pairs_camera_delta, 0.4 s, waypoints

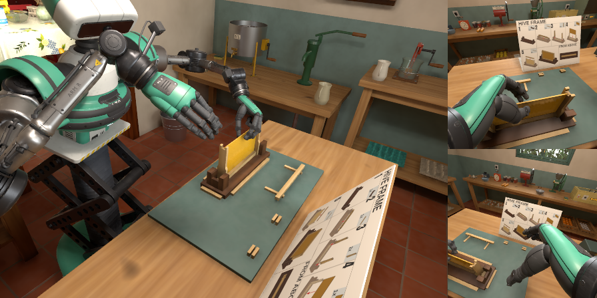R -64 -67 642, 28 55 79, 82 29 -49, 96, tips 15 -12 123, 21 106 124, 4 106 125, -13 107 122, -28 104 102. L 67 -48 952, -29 96 2, -88 -28 38, 14, tips 15 -31 124, 24 -59 126, 7 -60 125, -10 -41 58, -22 -40 52. Base. Camera 629, 7 -84 -54

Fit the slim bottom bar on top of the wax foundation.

R: position x=+0 y=+0 z=+0 thumb thumb_x=+0 thumb_y=+0 thumb_z=+0 | L: position x=+1 y=-6 z=-4 grip=+11 thumb thumb_x=+0 thumb_y=+5 thumb_z=+0 index index_x=-1 index_y=-8 index_z=+0 middle middle_x=+0 middle_y=-8 middle_z=+0 ring ring_x=+0 ring_y=+0 ring_z=+5 little little_x=+0 little_y=+1 little_z=+4 | base forward=+0 left=+0 turn_left=+0.0
